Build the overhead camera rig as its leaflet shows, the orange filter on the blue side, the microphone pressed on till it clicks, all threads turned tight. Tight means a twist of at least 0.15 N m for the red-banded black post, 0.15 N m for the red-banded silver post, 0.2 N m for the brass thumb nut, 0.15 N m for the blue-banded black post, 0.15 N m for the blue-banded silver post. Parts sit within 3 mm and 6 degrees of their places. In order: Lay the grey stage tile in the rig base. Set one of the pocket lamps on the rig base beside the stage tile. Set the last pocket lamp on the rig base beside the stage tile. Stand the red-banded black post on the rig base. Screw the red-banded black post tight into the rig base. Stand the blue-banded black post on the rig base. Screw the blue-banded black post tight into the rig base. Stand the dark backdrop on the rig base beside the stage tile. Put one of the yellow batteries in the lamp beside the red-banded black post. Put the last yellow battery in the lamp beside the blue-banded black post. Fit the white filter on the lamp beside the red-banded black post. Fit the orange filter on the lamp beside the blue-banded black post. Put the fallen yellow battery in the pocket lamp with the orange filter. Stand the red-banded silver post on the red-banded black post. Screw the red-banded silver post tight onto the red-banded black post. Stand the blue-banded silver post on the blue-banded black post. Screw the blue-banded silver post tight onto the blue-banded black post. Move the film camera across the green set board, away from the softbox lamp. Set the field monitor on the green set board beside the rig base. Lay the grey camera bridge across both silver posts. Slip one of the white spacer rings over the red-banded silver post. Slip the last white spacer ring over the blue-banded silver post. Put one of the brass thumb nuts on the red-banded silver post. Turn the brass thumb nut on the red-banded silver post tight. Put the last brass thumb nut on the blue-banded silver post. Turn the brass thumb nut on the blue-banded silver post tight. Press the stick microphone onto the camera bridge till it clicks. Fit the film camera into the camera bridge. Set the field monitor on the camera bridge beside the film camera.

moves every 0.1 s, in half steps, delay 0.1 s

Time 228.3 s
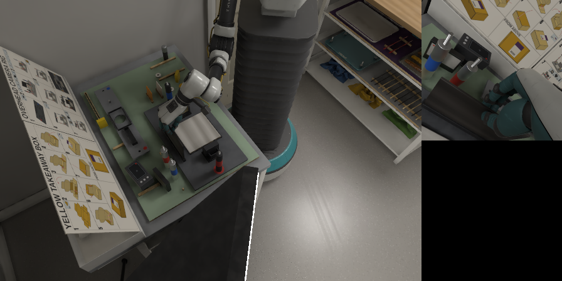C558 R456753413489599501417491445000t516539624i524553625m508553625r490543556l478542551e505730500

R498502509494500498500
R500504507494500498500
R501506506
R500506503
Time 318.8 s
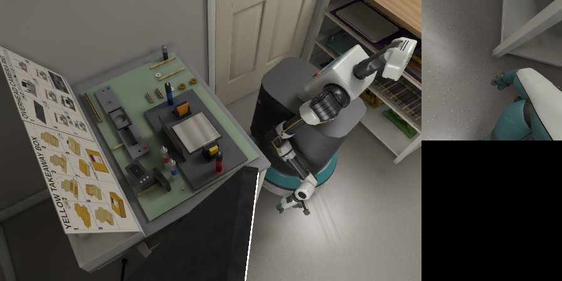C558 R604934400534594504406534491096t515488623i524606624m506606625r490540566l479539560e577840462

hold
hold
hold
R500498503
R500500503
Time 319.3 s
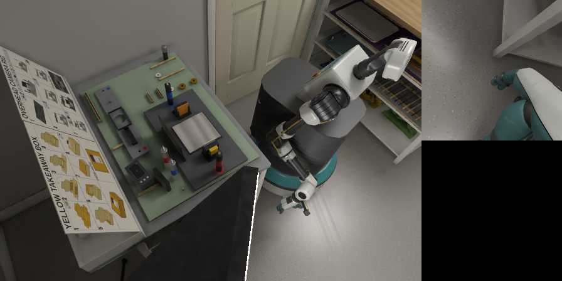C558 R604934399534594504406534491096t515488623i524606624m506606625r490540566l479539560e577840461

R496512505e497512500
R492530507e496528499
R492542507502500501500e493542500
R500538500e494546498
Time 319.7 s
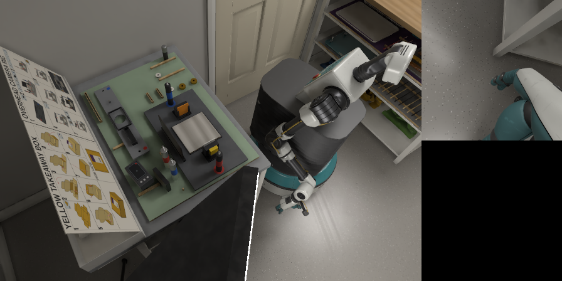C558 R603939400533594504406534491096t515488623i524606624m506606625r490540566l479539560e577842462

R505524496498500499500e495536496
R508506493
hold
hold
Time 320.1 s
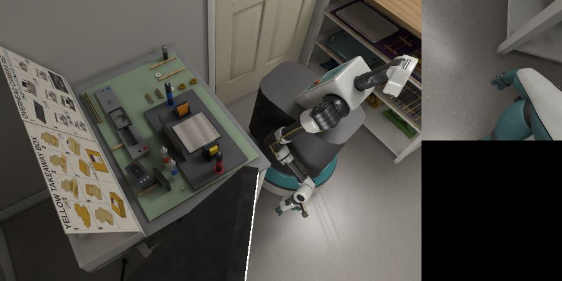C558 R604943399534594504406534491096t515488623i524606624m506606625r490540566l479539560e576849461

hold
hold
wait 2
R503500502500498497500
R506502505501496496500
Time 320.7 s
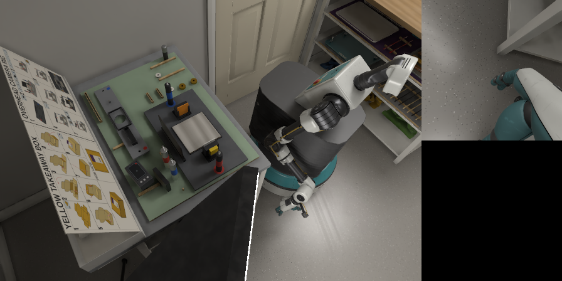C558 R604943399534594504406534491096t515488623i524606624m506606625r490540566l479539560e576849461

R511506506503494492500
R517508508506490489500
R521510508507488488500
R526512512508484483500
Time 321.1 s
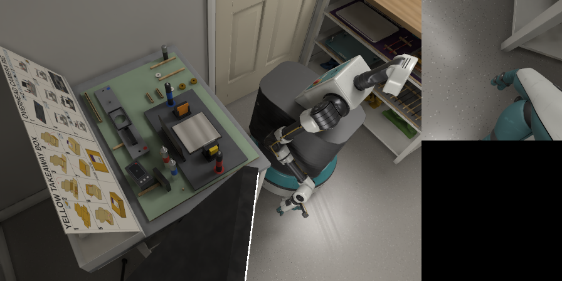C558 R607944400538592507409539488096t515488623i524606624m506606625r490540566l479539560e576849461

R530512513507482480500
R536512512507480478500
R542512514506478475500
R544512515504476471500
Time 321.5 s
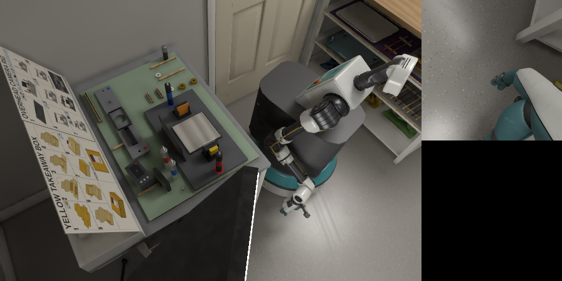C558 R613947403548586517416551480096t515488623i524606624m506606625r490540566l479539560e577850460

R546510515502476467500
R550508513501474466500
R553504509496474465500
R553502509492474464500
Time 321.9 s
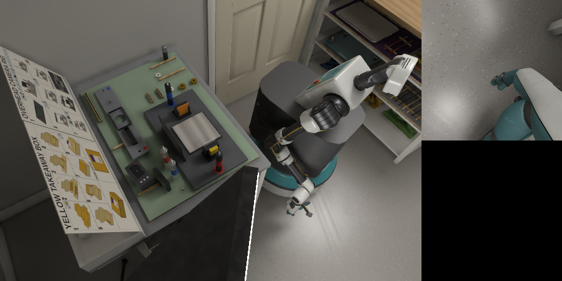C558 R623949406562573528434568468096t515488623i524606624m506606625r490540566l479539560e577850459

R554498505489476462500
R553494499486478462500
R551490495480478463500
R547488490475480464500
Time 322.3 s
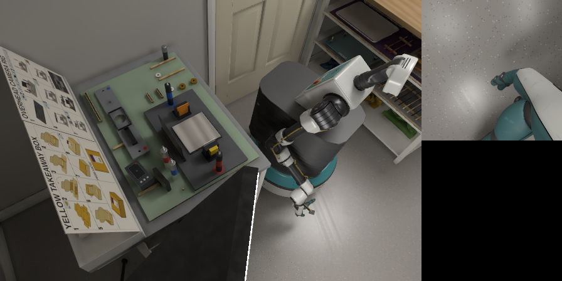C558 R635949407573558535460579454096t515488623i524606624m506606625r490540566l479539560e578850458

R542486487469484467500
R537486480467488471500
R532486477463492475500
R525486469460496480500
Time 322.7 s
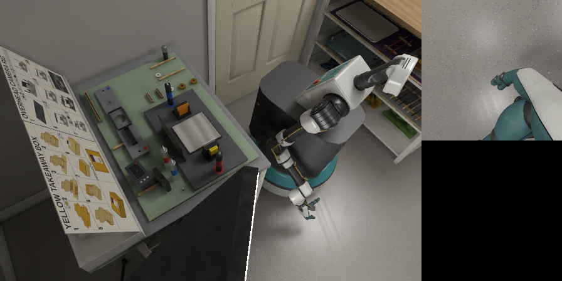C558 R644947405581547534485575435096t515488623i524606624m506606625r490540566l479539560e578851457

R518488466459500485500
R510490463458504489500
R500494460458508496500
R493496460459512505500
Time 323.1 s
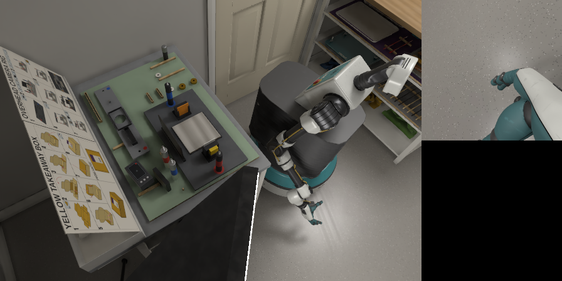C558 R648945397587545522493555417096t515488623i524606624m506606625r490540566l479539560e579851455

R485500459462514511500
R479504462464516515500e505504494
R470508463467516521500e502504487
R463514465473518527500e504502488
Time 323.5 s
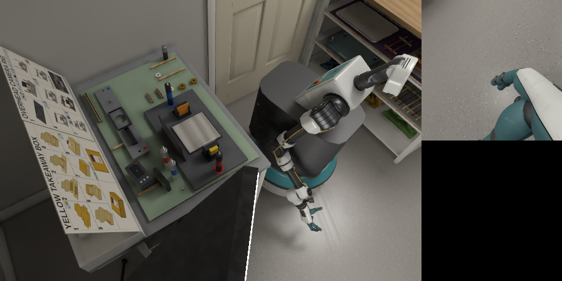C558 R645946388585553501482530406096t515488623i524606624m506606625r490540566l479539560e580852454

R461516471477518531500e507502490
R455520479482518534500
R450524487489518539500
R449526492493516540500
